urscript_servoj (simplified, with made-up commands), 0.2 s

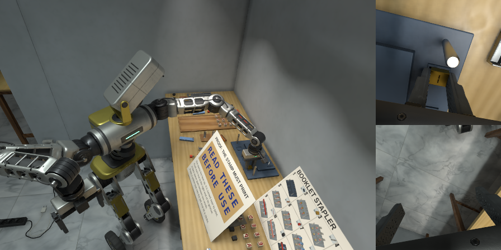R joints 3 123 20 112 129 -96 29, 317 -341 324, 0 0 -100, 0 100 0, 110. L joints 95 58 -117 63 103 -70 145, 498 476 30, 1 0 -100, -60 -80 -1, 25. Torso joints 370. Base. Camera 802 -419 1009, -51 59 -63, 73 68 4
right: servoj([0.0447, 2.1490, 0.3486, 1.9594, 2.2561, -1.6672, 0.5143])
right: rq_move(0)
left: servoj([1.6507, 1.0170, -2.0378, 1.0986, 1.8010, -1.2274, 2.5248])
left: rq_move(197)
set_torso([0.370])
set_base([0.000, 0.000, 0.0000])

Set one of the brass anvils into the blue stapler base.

right: servoj([0.0417, 2.1525, 0.3511, 1.9585, 2.2581, -1.6660, 0.5150])
left: servoj([1.6424, 1.0209, -2.0374, 1.0902, 1.8042, -1.2246, 2.5127])
left: rq_move(212)
